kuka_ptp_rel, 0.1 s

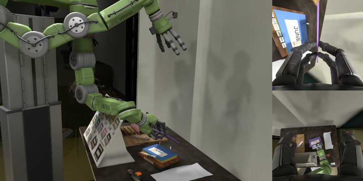R joints -56 57 48 17 151 107 -127, 465 405 563, 23 50 -83, 87 -48 -5, 126, tips 18 -74 147, 18 74 147, -18 74 147, -18 -74 147. L joints -2 -9 9 92 94 102 51, 434 389 157, 14 81 -57, 12 56 82, 0, tips 18 6 146, 18 -7 146, -18 -7 146, -18 6 146. Torso joints 815. Base. Camera 1063 -484 578, -66 72 -20, 73 68 2

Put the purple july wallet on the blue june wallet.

R: PTP_REL {A1 0.00, A2 0.05, A3 -0.06, A4 -0.01, A5 0.02, A6 -0.03, A7 0.01}
L: PTP_REL {A1 -3.88, A2 2.60, A3 -2.44, A4 -5.98, A5 -6.62, A6 3.53, A7 5.64}
L: GRIP(0.1)
